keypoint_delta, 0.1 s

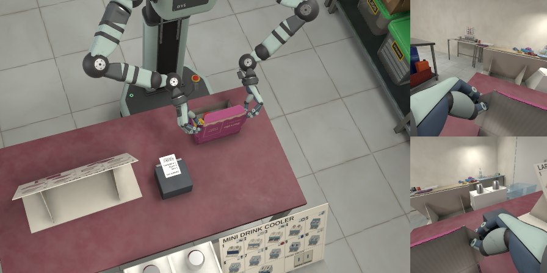R 164 1725 872, 78 56 -26, -35 6 -93, 0, tips 13 34 104, 18 42 104, 4 44 105, -11 46 102. L 350 1726 942, -42 57 -71, -88 -6 47, 0, tips 12 -34 104, 18 -41 105, 3 -45 105, -11 -45 102. Base. Camera 1876, 10 90 44, 99 -11 0

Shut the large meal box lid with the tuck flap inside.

R506502515495496472489497475t503524488i499487494m500491496r501496499 L484501507523498484526499490t504474487i498516492m500510496r500503499 B500500500
